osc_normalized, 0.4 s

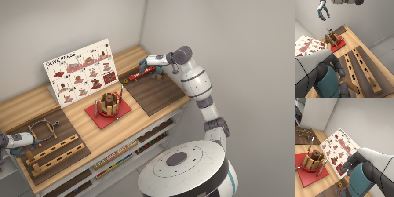R 655 -453 262, 14 10 -98, 80 57 17, 45, tips 22 25 153, 34 90 155, 9 91 154. L 633 289 136, 1 -1 -100, -8 100 -1, 7, tips 24 -37 133, 27 -75 136, 9 -54 82. Base. Camera -51 316 1430, 39 -45 -80, -60 -79 15

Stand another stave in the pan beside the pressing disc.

[0.000, 0.000, 0.000, 0.000, 0.000, 0.000, 0.24, 0.000, 0.000, 0.000, 0.000, 0.000, 0.000, 0.000, 0.000, 0.000, 0.070, -0.241, 0.287, 0.003, 0.007, 0.100, 1.00, 0.000, 0.000, 0.000, 0.000, 0.000, 0.000, 0.000, -0.001, -0.011, 0.000, 0.000, 0.000]
